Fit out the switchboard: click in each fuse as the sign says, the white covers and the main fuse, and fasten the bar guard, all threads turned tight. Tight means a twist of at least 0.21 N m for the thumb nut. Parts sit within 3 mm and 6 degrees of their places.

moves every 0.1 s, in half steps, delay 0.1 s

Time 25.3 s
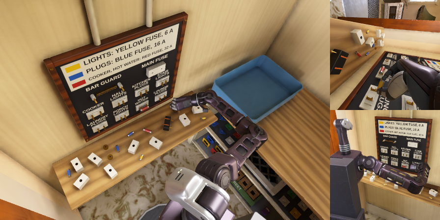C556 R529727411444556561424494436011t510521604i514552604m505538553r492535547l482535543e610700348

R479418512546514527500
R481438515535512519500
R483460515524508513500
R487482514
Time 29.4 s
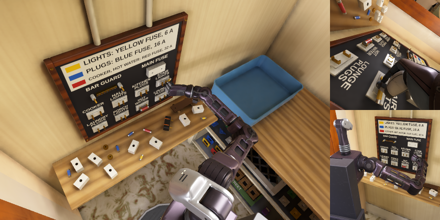C556 R519708424443517580418496443000t520530602i516534598m505538552r491536547l482535543e603706352

hold
Rt498531483
hold
hold
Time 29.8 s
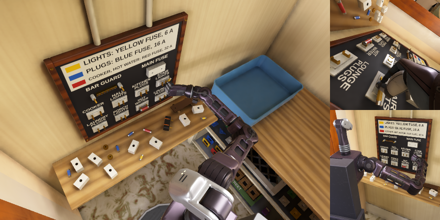C556 R519708424443517580418496443000t520529602i516534598m505538552r491536547l482535543e603706352

R492502500500500500500
hold
Rt499529483i503487489
hold
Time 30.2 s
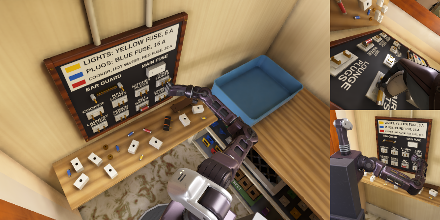C556 R519708424444518581418496443000t519530602i516534598m505538552r491536547l482535543e603706352

Rt499528483i503488489
Rt498522488i502492494m500501499r500501499l500501499
Rt494493503i497518508m500499502r500499502l500499501
Rt494493503i497516508m500498510r500497509l501498507
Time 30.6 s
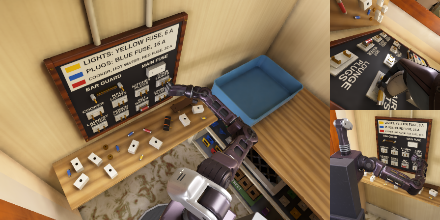C556 R519708424444517581418496443000t520530602i516536598m505538552r491536547l482535543e603706352

Ri497515507m500498510
Ri499505502
Rt495496501i499503502
hold
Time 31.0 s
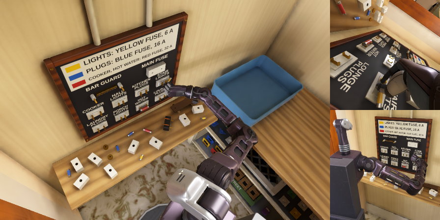C556 R519708423443518580418496443000t518527603i514544604m506536562r491533555l482533549e603707352

Rt495496501i500502502
Ri500500501
R493498507i500500501
Rt496508498i501493497m500500499r500501499
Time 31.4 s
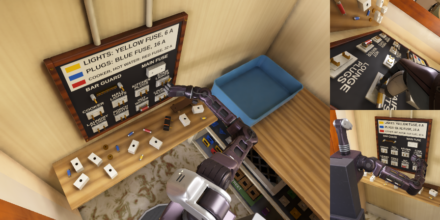C556 R519708423443518580418496443000t518527604i514543605m506536562r491533555l482533550e603707352

Rt498522491i504480488m500500498r500500498l500500498
Rt500534481i507470476m500500497r500500497
Rt500534481i506475479m500500497l501500498
Ri506477481m500500497r500500498l501500498
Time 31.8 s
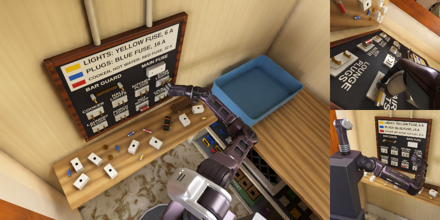C556 R519708424443518581418496443000t519530603i516535601m506536560r491533553l482533548e603707352

Rm500500497r500500498
Rt494506499i499503502m500500503r500500502l500500502
Rt493499502i498512505m500500505r500500504l500500503
R492500498t495514496i501497498m500500503r500501502l500500502
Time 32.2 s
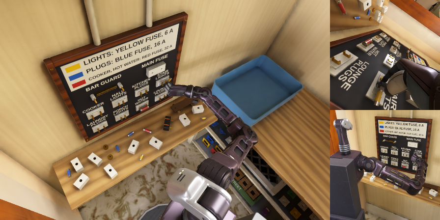C556 R519708424443518581418496443000t519530603i515537602m506536559r491533553l482533548e603707352

R494498497t498528487i504480487m500501498r500501499l500501499
R498498491t501537477i507470476m500500497l501500498
R501498486i506474479m500500497r500500498l501500498
R501498486i506476481m500500497r500500498l501500498
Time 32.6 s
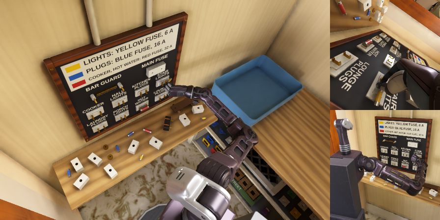C556 R519708423444518581418496443000t518530604i516535601m506537559r492534553l482533548e604707351

Rt494500500i498508504m500500504r500500503l500500503
Rt492505499i499503501m500500504r500500503l500500502
Rt490496503i499507503m500500501r500501500l500500501
Rt491498503i499505503m500500502r500500501l500500501
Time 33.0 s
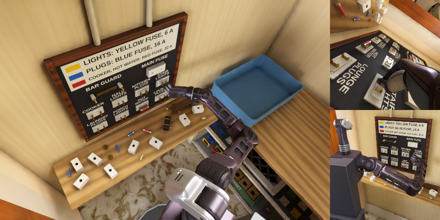C556 R519708422443518580418496443000t522538602i515538603m506536561r492534555l482533549e604707350

Rt491496503i498504503
Rt492496502
Rt493498500i499500500m499500500
Rt493499499i499499500m500500498r500500498l500500498
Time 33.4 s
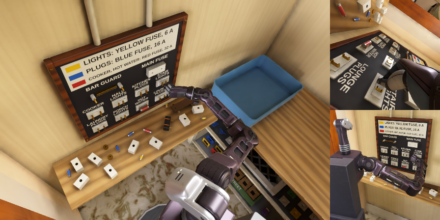C556 R520708422443518580418496443000t522539603i514541605m506536563r492534555l482533550e604707350

R501500494t493496499i499501500m500500498
R507500487t493485502i497513503m500500499r500500499l500500499
R512502480499504504500t493473502i496527503m500500501r500500501l500500501
R519508475496510509500t493470501i496532502r500500502
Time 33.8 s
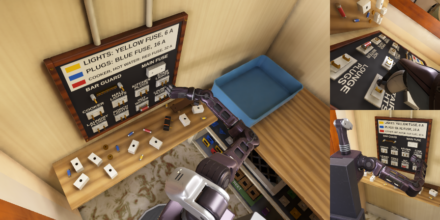C556 R521708420443517580418496443000t519532603i514545606m505536561r492534554l482533548e605708349

R525518478491518515500i498523499
R525528489488526522500i500513498
R522536500484534529500t499497500
R519544508481540533500i500503498
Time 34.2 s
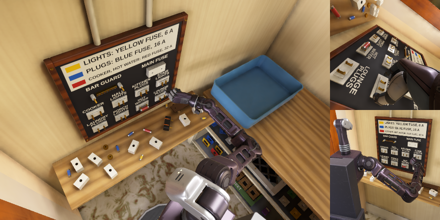C556 R526713418454517587412481457034t514507603i511570608m505536562r492534556l482533549e608713340

R516546511477544532500t499501501i500501499
R516548513474546530500
R516546513472544527500
R516548513470544527500
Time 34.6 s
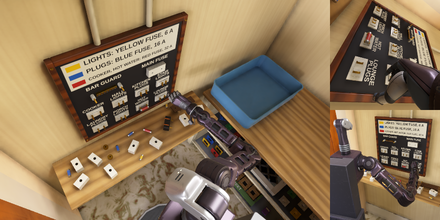C556 R531723420478524594410456490034t514507604i511572606m505536562r492534556l482533550e608719334

R514548513467542524500i501499500
R513548515462540519500t499501500i501499499
R512548512456536516500
R510550510453532513500
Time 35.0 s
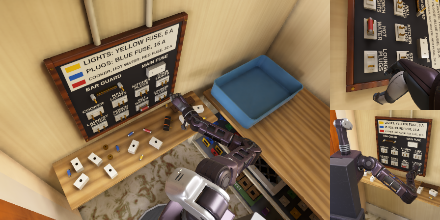C556 R535734423499546589421445528033t513508604i512571606m505536562r492534556l482533550e608715339

R508550510449526512500
R504550509447522510500
R503550507445520510500
R501550506443516511500
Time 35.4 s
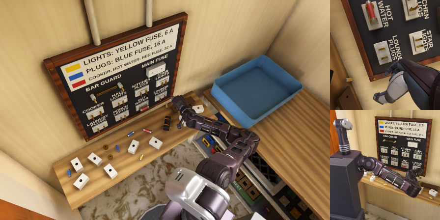C556 R537745425508575565434455560033t513508604i512571605m505536562r492534556l482533550e606708348

R499550506440512513500
R497550504440510513500
R498550502438508512500
R498548502440506513500
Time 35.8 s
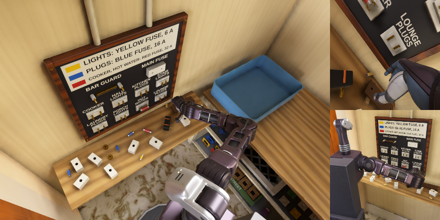C556 R537757425505596528443480580033t513508604i512571605m505536562r492534556l482533550e602698357

R496538501453502511500
R494522499476500508500
hold
hold
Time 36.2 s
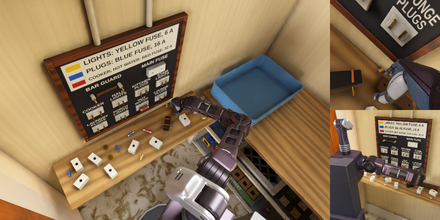C556 R536764425499600502445498584033t513508604i512571605m505536562r492534556l482533550e596697362

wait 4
Rm500500501
Rt500496501i502505501m499501509
Rt500490501i504512501m499508526
Rt500484499i505513500m499531539
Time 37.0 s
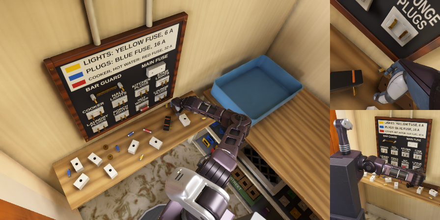C556 R536764424499600502445498584034t513507605i513572605m505536564r492534556l482533550e596697362

Rt500485498i506513498m501551533
Rm501544518
Rm501528504
hold
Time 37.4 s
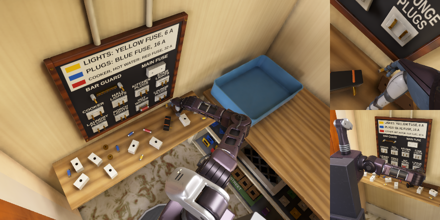C556 R536764424499600502445498584080t512491604i519588605m505579605r492534556l482533550e596697362

hold
R496502499
R493506503498502500500
R491512506498504500500
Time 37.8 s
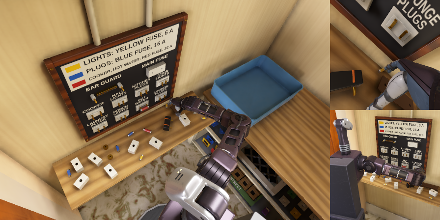C556 R536764424499600502445498584081t512489603i520589604m505589606r492534556l482533550e596698362

R488516510500506500500m500502499
R485522513
R483522515498504498500m500506498
R483518513m500507498
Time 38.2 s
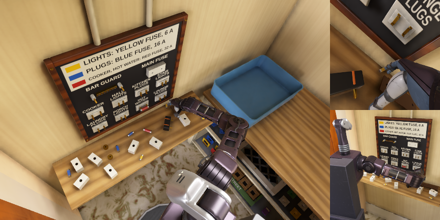C556 R535767425498600502448497585081t512489603i520589604m505585606r492534556l482533550e594703361

R486510508498502500500m500507498
R491506504m500506498
R493506505m500505498
R493506505m500504499
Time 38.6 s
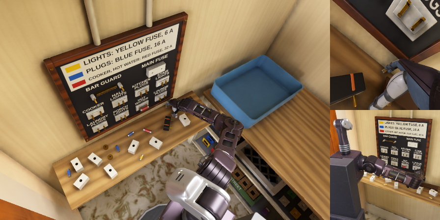C556 R533771427499600501450498586081t512489603i520589604m505590605r492534556l482533550e591707361

hold
Rm500501500
R498498500
Rm501500500
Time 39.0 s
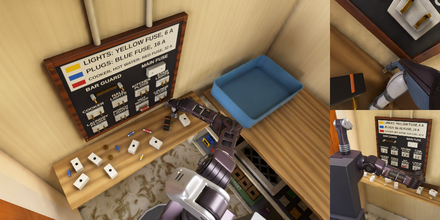C556 R533772428499600501449499586081t512489603i520589604m505593604r492534556l482533550e590708361

Rm501499500
hold
Rm500498500
R498500500m500498501
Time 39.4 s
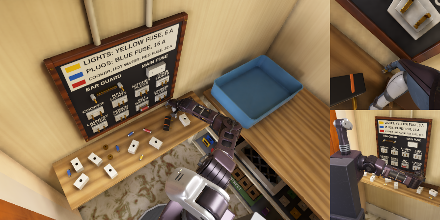C556 R533772428499600501449499586081t512489603i520589604m505592604r492534556l482533550e590708361

R498502500m500498501
R498504500m500498501
R498506498
R499504494500498498500
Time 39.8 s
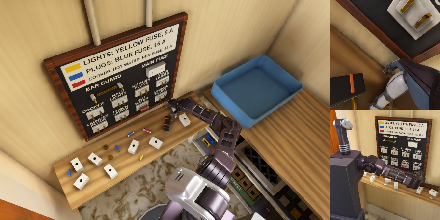C556 R533772428499600501449498586081t512489603i520589604m505590605r492534556l482533550e589708361

R502502488500496498500m501500500
R505502483500494498500
R506500479500494500500
R507502477500492500500i499498501
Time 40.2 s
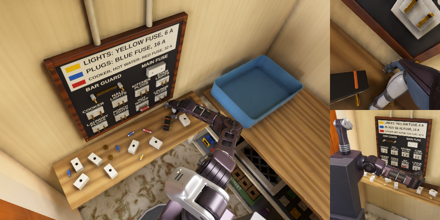C556 R533773426500600502447498585081t512489603i520591604m505589605r492534556l482533550e591708361

R507502475498492500500i499497501
R507502475498492500500
R509502477498492500500i499496501m501501500
R509504477500492500500
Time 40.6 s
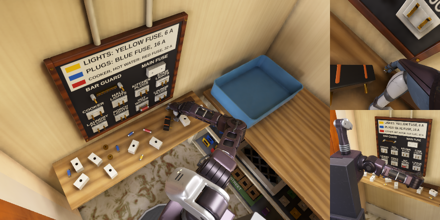C556 R535773422499600502443498582081t512489603i520591604m505589605r492534556l482533550e594705360

R506504479500492498500i499496501
R505504483498494498500
R502502490498496500500i499494502
R501504494i499494502
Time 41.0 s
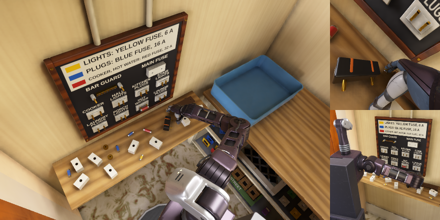C556 R536773418499600502439498579081t512489603i520591603m505590605r492534556l482533550e597702359

Ri498492502
Ri498491503m502500500
Ri498490503
Ri497489503
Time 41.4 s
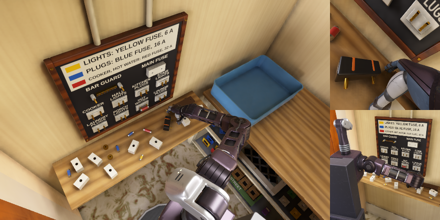C556 R536774418498600502438497578081t512489603i521590604m505590605r492534556l482533550e597701359

Ri497488503
Ri496489502m503500500
hold
Rm504499500
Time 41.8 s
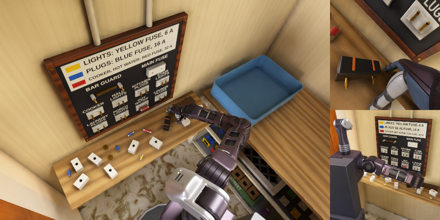C556 R536774418498600502438498578081t512489603i521581606m504591605r492534556l482533550e597701359

hold
Ri498501500
R498500498i498502500m502497501
R501502496i498503500m502496501
